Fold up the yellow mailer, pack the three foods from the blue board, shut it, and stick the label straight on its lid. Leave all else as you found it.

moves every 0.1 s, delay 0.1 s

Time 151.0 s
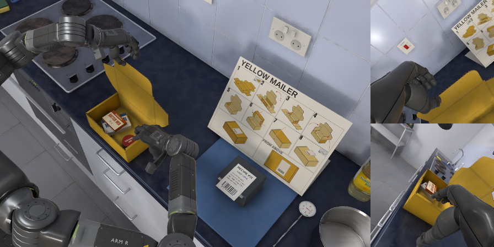C552 R470747421478595522433469568094t515492624i521600626m504602625r488602622l472602604e495709320 L457690470518597514422523442025t515473625i521433625m504433625r488432621l473430609e366688477

R498519499 L499524500r500504500
R498515500 L498522500t500495500i500504500m500505500r500504500l500505500
R498509500 L497515500502500497500t500495500i500504500m500505500r500504500l500504500
L496506498506500492500t500495500m500505500r500504500l500505500
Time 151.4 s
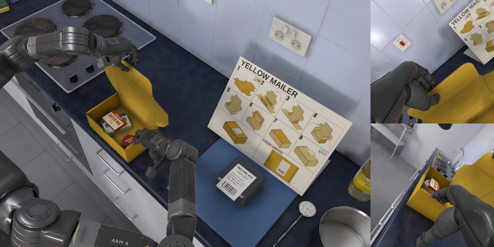C552 R470752421478595522434468568095t515492624i521602626m504603625r488602622l472602604e494711319 L457699470518597514422523442014t515467625i521437625m504439625r488437621l473436609e365693478

L492501494510500487500t500495500i500504500m500505500r500504500l500504500e484511507
L487501489512500483500t500495500i500504500m500505500r500504500l500504500
Ri499500500 L482503486513500482500t500495500i500504500m500505500r500504500l500504500
Rm500498501 L481504484513500482500t500495500i500504501m500505500r500504500l500505500
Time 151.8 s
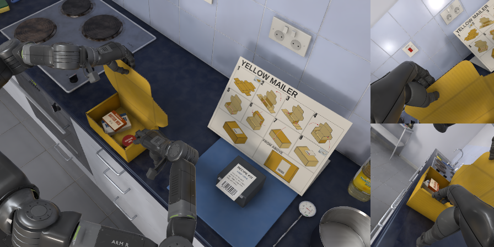C552 R470753421477595523434467568096t515492624i521602625m504604625r488602622l472602604e494712319 L455700468535590526428544446003t515461625i521442625m504445626r488442621l473441609e359698481

Rm500497501 L484507487513500482500t500497499i501500500m500501499r500505500l500505500
L488510491514500482500t501485494i500506497m501504497r500505500l500501500
Ri500499500 L492515495515500480500t503472487i499513494m501507496l501502499
L495519497516500478500t504465481i498517492m501510495r501505498l501503499e481535497
